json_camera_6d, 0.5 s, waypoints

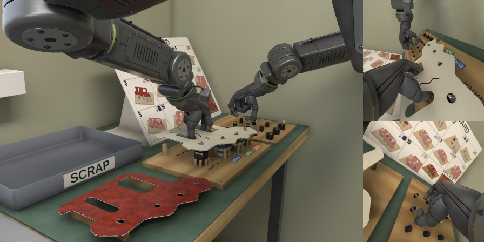R 170 -4 923, -6 95 31, -67 -26 69, 14, tips 14 20 90, 14 58 91, 5 36 62, -8 34 55, -18 33 50. L 39 41 756, 1 95 31, -53 26 -81, 33, tips 13 -17 104, 20 -65 105, 5 -61 104, -9 -34 48, -18 -34 43. Base. Camera 273, 1 -96 -26
{"right": {"position": [0.170, -0.004, 0.923], "rotation": [-0.736, 0.170, -0.655, -0.674, -0.265, 0.689], "gripper": 0.014, "thumb": [0.014, 0.020, 0.090], "index": [0.014, 0.058, 0.091], "middle": [0.005, 0.036, 0.062], "ring": [-0.008, 0.034, 0.055], "little": [-0.018, 0.033, 0.050]}, "left": {"position": [0.039, 0.041, 0.756], "rotation": [0.848, 0.158, -0.506, -0.530, 0.264, -0.806], "gripper": 0.033, "thumb": [0.013, -0.017, 0.104], "index": [0.020, -0.065, 0.105], "middle": [0.005, -0.061, 0.104], "ring": [-0.009, -0.034, 0.048], "little": [-0.018, -0.034, 0.043]}, "base": [0.000, 0.000, 0.000]}

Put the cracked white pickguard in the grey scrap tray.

{"right": {"position": [0.171, -0.004, 0.923], "rotation": [-0.736, 0.171, -0.655, -0.674, -0.265, 0.689], "gripper": 0.014, "thumb": [0.014, 0.020, 0.090], "index": [0.014, 0.059, 0.091], "middle": [0.005, 0.036, 0.063], "ring": [-0.008, 0.034, 0.055], "little": [-0.018, 0.033, 0.050]}, "left": {"position": [0.039, 0.017, 0.750], "rotation": [0.848, 0.165, -0.504, -0.531, 0.285, -0.798], "gripper": 0.018, "thumb": [0.014, -0.030, 0.101], "index": [0.019, -0.055, 0.103], "middle": [0.005, -0.056, 0.103], "ring": [-0.009, -0.035, 0.047], "little": [-0.018, -0.035, 0.042]}, "base": [0.000, 0.000, 0.000]}
